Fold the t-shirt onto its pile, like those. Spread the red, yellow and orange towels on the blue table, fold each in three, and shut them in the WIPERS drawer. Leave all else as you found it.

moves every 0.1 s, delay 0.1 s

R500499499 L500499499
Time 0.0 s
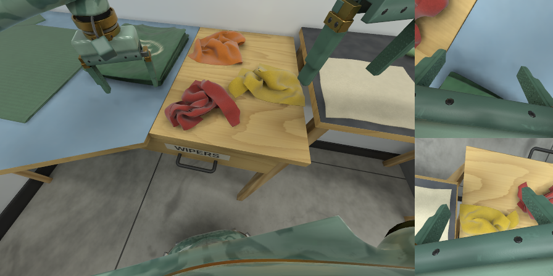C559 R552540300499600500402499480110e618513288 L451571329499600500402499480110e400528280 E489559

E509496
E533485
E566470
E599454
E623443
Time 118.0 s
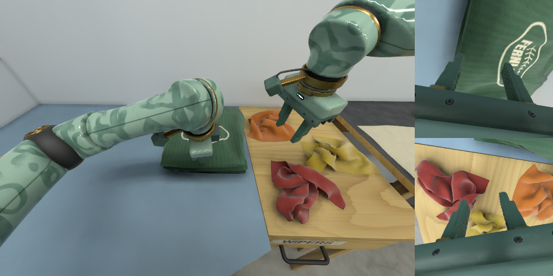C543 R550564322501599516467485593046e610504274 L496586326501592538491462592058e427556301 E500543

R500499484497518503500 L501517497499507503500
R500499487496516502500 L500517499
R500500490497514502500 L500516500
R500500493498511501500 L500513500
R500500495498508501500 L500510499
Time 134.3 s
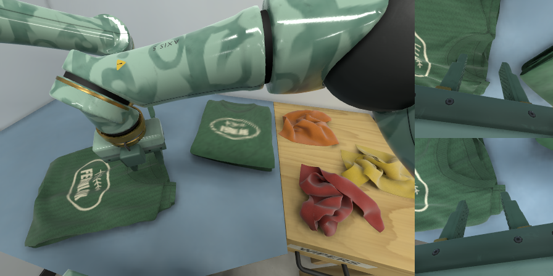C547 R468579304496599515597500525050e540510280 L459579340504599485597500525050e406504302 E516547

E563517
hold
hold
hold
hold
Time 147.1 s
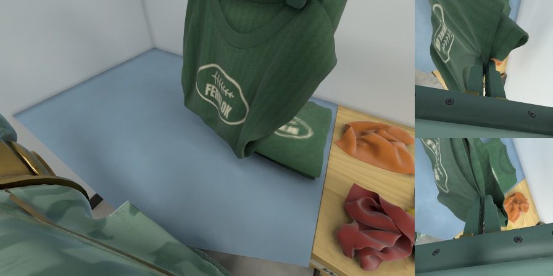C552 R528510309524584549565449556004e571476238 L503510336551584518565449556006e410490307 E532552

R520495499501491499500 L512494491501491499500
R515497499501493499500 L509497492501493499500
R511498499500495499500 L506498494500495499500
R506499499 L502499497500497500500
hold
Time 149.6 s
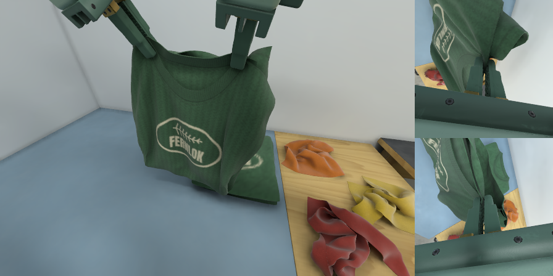C536 R510513314499583556530447579004e577484258 L476513326537583541530447579006e395488267 E513536

hold
hold
hold
R500496499 L500496499
R500482499 L499482499e503499503
R501467499 L499467499e507498507
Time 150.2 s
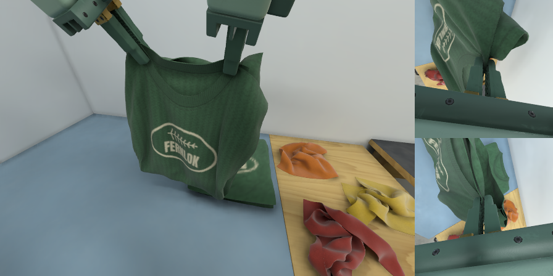C536 R509513314498583556529447580004e577484259 L474513326537583542528447580006e395488265 E512535

R500460499 L499460499e511497509
R500467499e489494494 L499468499e510498509
R500510499e506509511 L500511500e493510509
R501545500 L500545501e481520508
R501511501 L499511502
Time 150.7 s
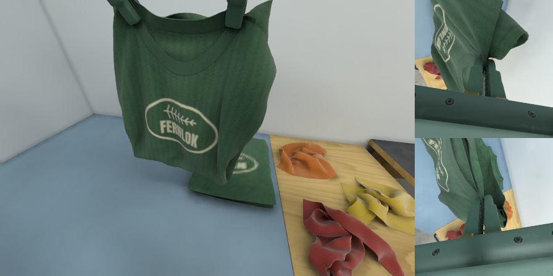C535 R509502314498583556529447580004e573482258 L474502326537583542529447580006e397489271 E512535

R500463499 L499464499
R500488494 L500488494
R500541496 L500541497
R501545504 L500546505
R500518503 L500519503
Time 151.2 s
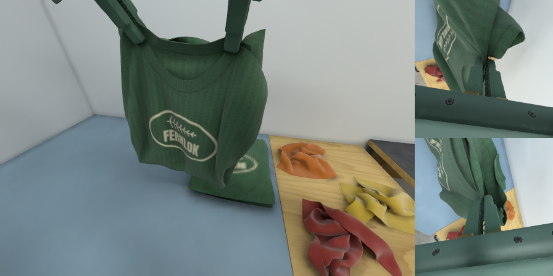C535 R509509314498582556529446579004e576484261 L474509326537583542529447580006e395492271 E512535

R500500496
L499499495
hold
hold
hold
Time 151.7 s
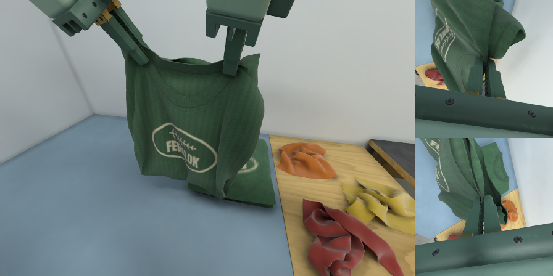C535 R509514314498583556529447580004e577486261 L474513326537583542529447580006e393493271 E512535

hold
hold
hold
hold
L500499499
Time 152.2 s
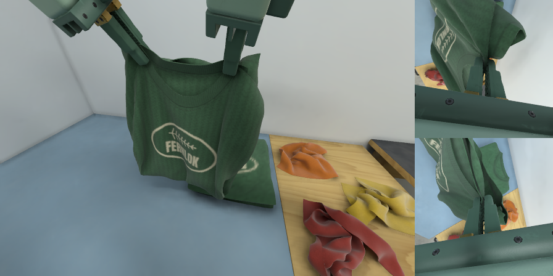C536 R509514314498583556529447580004e577486261 L474514326537583542529447580006e393493271 E512535

hold
hold
hold
hold
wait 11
B498502500
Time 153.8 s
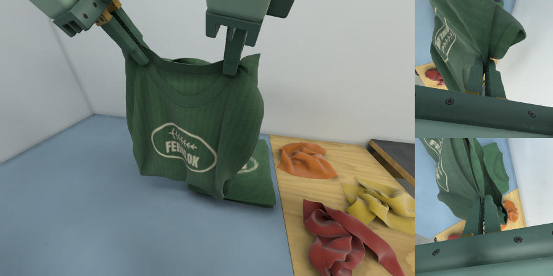C535 R509514314498583556529447580004e577486261 L474514326537583542529447580006e393493271 E512535

B494508500
B490514499
B486520499
B482526499
B478530498
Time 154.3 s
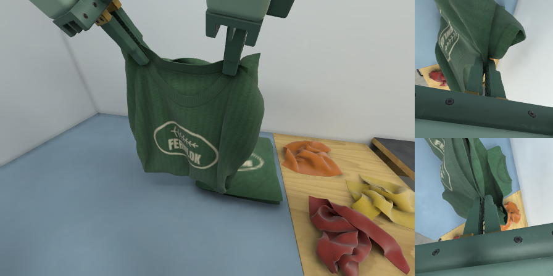C536 R509514314498583556529447580004e578486262 L474514326537583542529447580006e394493271 E512535

B475534498
B473537498
B472538498
B472538498
B473538498
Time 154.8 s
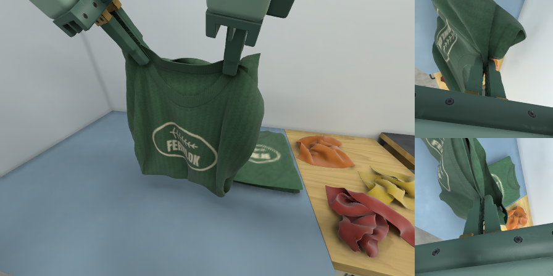C535 R509514314498583556529447580004e579486262 L474514326537583542529447580006e396493272 E512535

B474536498
B476533498
B479529498
B482524499
B486518499
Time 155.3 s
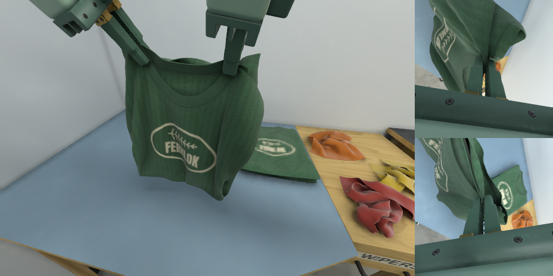C535 R509514314498583556529447580004e579486262 L474513326537583542528447580006e395493271 E512535

B491512499
B496506500
hold
hold
hold
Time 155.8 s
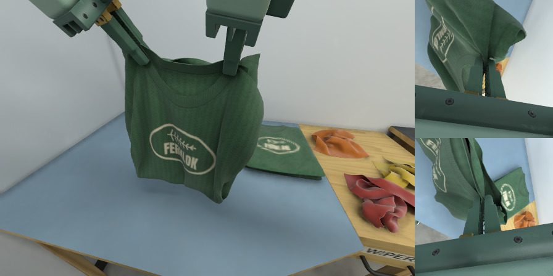C536 R509514314498583556529447580004e577485261 L474514326537583542529447580006e393493271 E512535

hold
hold
hold
hold
hold
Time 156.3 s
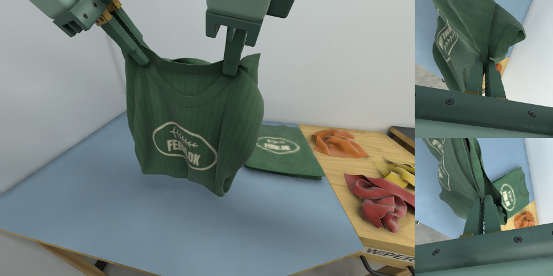C536 R509514314498583556529447580004e577486261 L474514326537583542529447580006e393493271 E512535

hold
hold
hold
hold
hold
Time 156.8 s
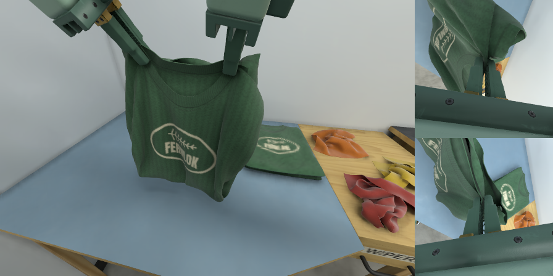C535 R509514314498583556529447580004e577486261 L474514326537583542529447580006e393493271 E512535

hold
hold
hold
Re499495494
Re498491489
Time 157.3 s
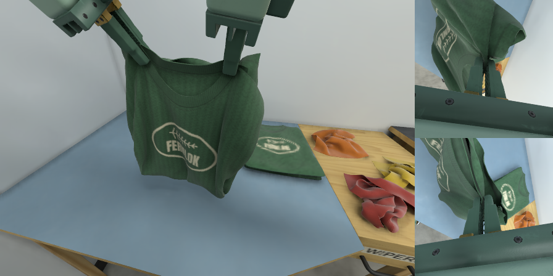C536 R509514314498583556529447580004e577486261 L474514326537583542529447580006e393493271 E512535

R501499504 L500499504
R501499514e496499500 L500499513
R501500527500499500500 L500501525500499500500
R501500537 L499501535500498500500
R502501543500498499500 L499501541500498500500
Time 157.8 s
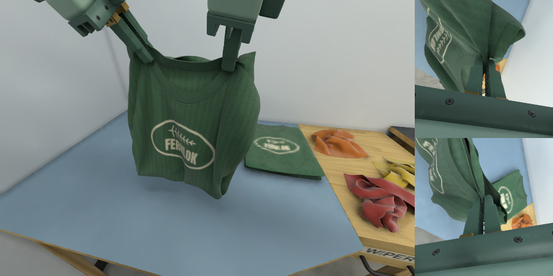C535 R509514322497583555528448580004e574484260 L474514333536583542528447580006e395493273 E512535

R502501547 L499501544501498500500
R502502547501498500500 L499502543501497500500
R502503544501498500500 L498503540501497500500e516509523
R501503540502498500500 L498504536501497500500e514513524
R500504536502498499500 L497505534501497500500
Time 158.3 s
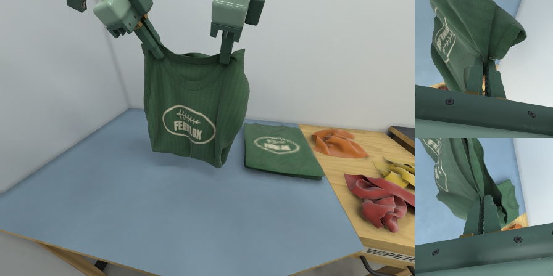C536 R509515346495584555525448582004e564491270 L474515356535583543525448581006e404495284 E512535

R500504532501497499500 L497505530501497500500
R501504529 L498505526501497500500e512510515
R501505526501498500500 L498506523501497500500e511512516
R500506523501498500500 L497507521501497500500
R500506519501498499500 L497507518
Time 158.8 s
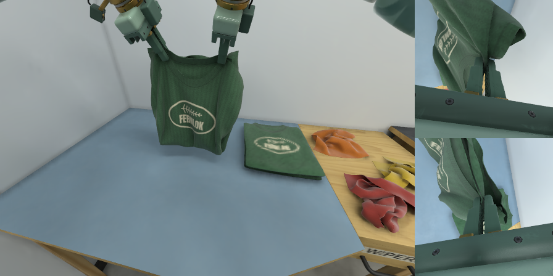C536 R509518363493583555522448582004e551500276 L473518371533583544522447582006e412500293 E512535

R500507516501498499500 L498507514501497500500
R500508512501498499500 L498508511
R500508508501498499500e484512502 L498509509500497500500
R501509506500498499500 L499509506500497500500e501507504
R501509505500498500500 L499509503
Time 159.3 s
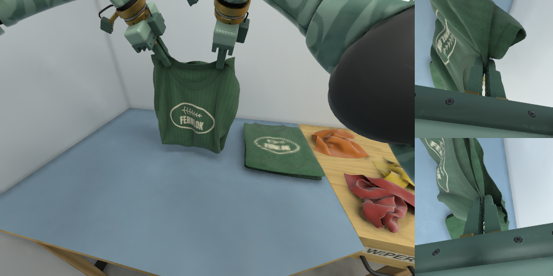C536 R508524370491583555518447583004e537509278 L473524378532583546518447583006e415503297 E512535

R501513502499499500500e522499504 L498512499500498501500
R500518496e541491506 L497517495
R500523490499500500500 L498522490499499500500
R498528485498500501500 L497527485498500500500
R497529482497499501500 L496528483498500501500
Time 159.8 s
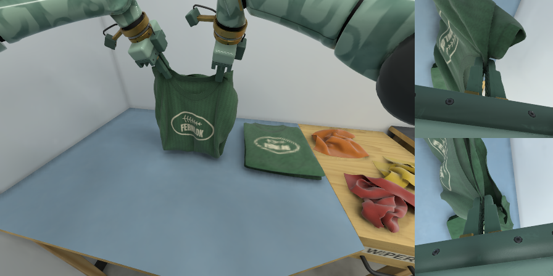C536 R508533369490584554517448584004e550508281 L472533376530584546517448584006e411506297 E512535

R498527481497499500500 L496526482498500501500
R498525481497500500500 L497524482497500500500
R497524481496500501500 L496523481497500500500
R497524480496500501500 L495522480496500501500
R497522479496500500500 L495521479496500501500
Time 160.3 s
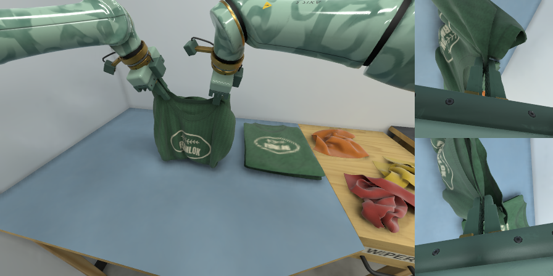C536 R506547359489586550518453586004e563508282 L470547367530586542518452586006e402510294 E512535

R497521478496500500500 L496520478496500501500
R496521478496500500500 L496520478
R496521477496500501500 L496520478497500501500
R496521476496500501500 L495520477496500501500
R496520477496500500500 L495520476496500501500
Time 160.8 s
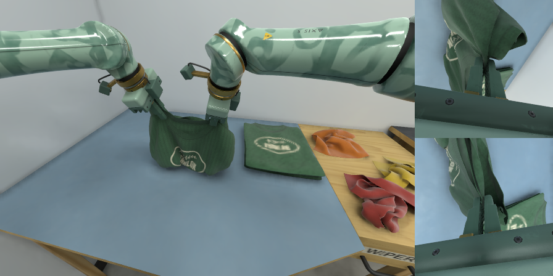C536 R504559348488589544518458589004e570510282 L468559356528589537518457589006e395513291 E512535

R496520477496500500500 L495519476496500500500
R496520476496500500500 L495520476496500501500
R496520476497500501500 L496520476496500501500
R497520477497500501500 L496520477496499501500
R496520478496500500500 L496520477496500501500
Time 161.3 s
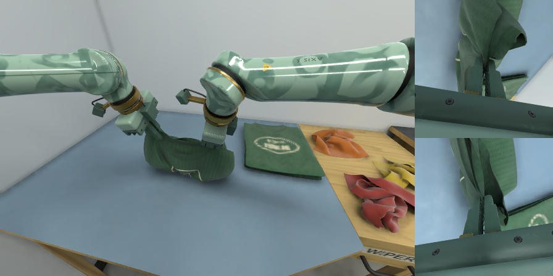C535 R501570336487591540519463591004e573512283 L465570344527591531519464591006e389516288 E512535

R496521479496500500500 L495520478496500501500
R496521479496500501500 L495521478496500501500
R496521478495500501500 L496521478496500501500
R496521479495500501500 L496521479496500501500e492511497
R496521479496500500500 L496522479496500501500
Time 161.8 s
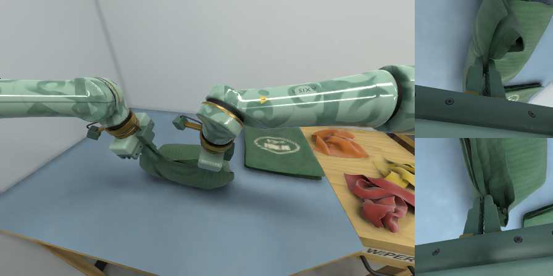C535 R499581325485593533519470594004e575517284 L463581332526593525519470593006e385519285 E512535

R496521479496500500500 L496522479496500501500
R496521479496500501500 L496521479496500501500
R496521479496500501500 L496521479496500501500
R496521478496500501500 L496520479496500501500
R496519478496500501500 L495520478496500501500
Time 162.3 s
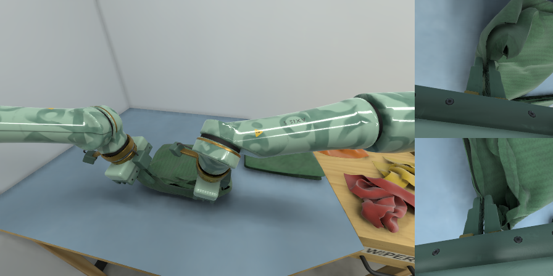C536 R497593314484595526520477595004e575523286 L461593321525595518519477595006e382525284 E512535

R496519478496500501500 L495519478496500501500
R496519478495500501500 L495519478495500501500e494510497
R496518478495500501500 L496518478495500501500e497511499
R496515479495500501500 L496515479495500501500
R497512481495500500500 L496512482496500501500
